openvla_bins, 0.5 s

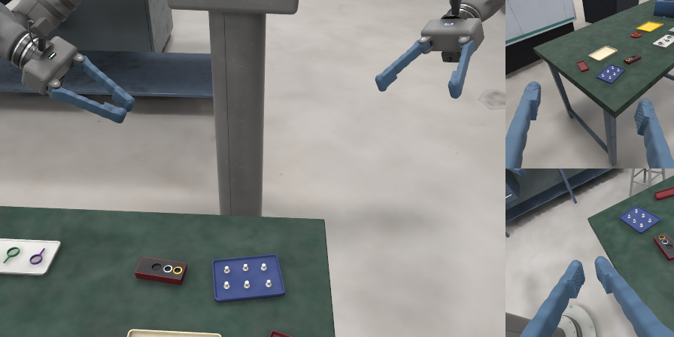R -233 -107 840, 84 51 18, -30 71 -64, 15. L 287 -147 825, -60 72 -36, -67 -20 71, 124. Camera 639, 0 -78 -62

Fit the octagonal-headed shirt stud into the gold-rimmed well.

176 198 100 123 122 147 32 128 128 128 128 128 128 255
